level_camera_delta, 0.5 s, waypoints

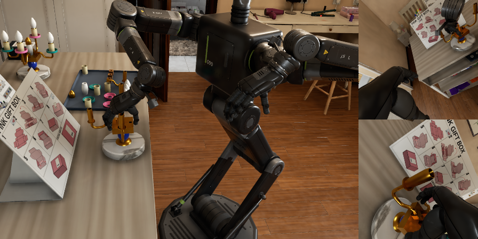R -166 662 1030, -3 96 27, -96 5 -29, 76, tips 15 2 124, 24 94 125, 7 92 125, -10 40 65, -22 39 58. L 212 468 817, -1 100 0, 97 1 23, 96, tips 15 12 123, 21 -106 124, 4 -106 125, -13 -107 122, -28 -104 102. Base. Camera 1652, 3 52 85, 100 -5 0

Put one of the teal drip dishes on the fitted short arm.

R501485500500500500501t500500500i500499500m500500500r500500500l500500501 L500500500 B500500500
